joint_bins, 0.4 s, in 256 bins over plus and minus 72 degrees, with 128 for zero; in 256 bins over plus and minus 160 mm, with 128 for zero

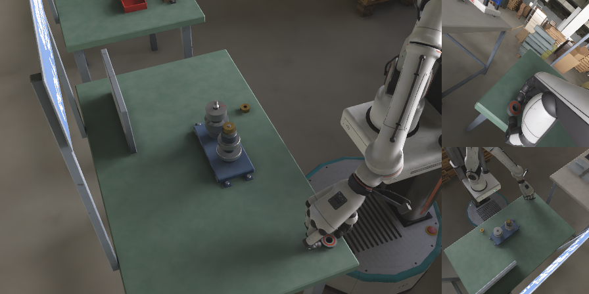R joints -45 10 130 -76 27 93, 468 315 -3, 0 0 -100, 99 12 0, 27, tips 23 32 155, 23 100 155, 9 62 106, -14 57 94, -30 56 85. Torso joints 438. Base. Camera 933 808 1111, -21 -62 -76, -94 34 -2

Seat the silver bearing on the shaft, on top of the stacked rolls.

128 128 128 128 128 128 8 129 139 127 128 119 128 128 128 128 128 128 128 128 128 128 128 128 128 128
